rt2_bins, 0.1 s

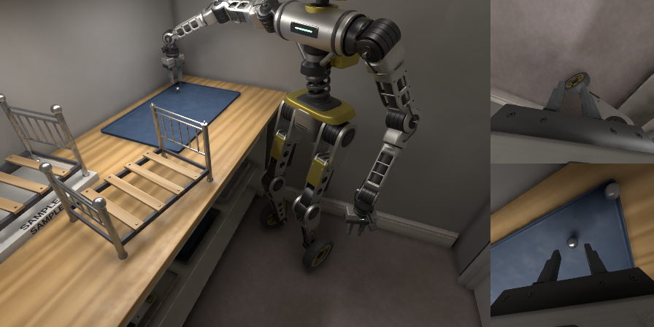R 268 -701 880, 0 -1 -100, -96 -29 0, 45. L 49 350 513, 0 0 -100, 71 -71 0, 30. Base. Camera 846 651 1430, -48 -63 -62, -79 61 0

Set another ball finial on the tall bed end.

0 128 128 119 128 129 129 150 128 128 128 128 128 128 185 128 128 128
